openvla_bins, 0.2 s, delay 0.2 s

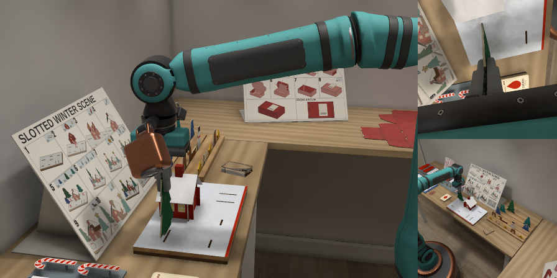R -94 96 956, 4 94 33, 98 3 -20, 2. Base. Camera 548, 0 -94 -33

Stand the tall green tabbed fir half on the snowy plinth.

128 128 129 128 128 128 1 128 128 128
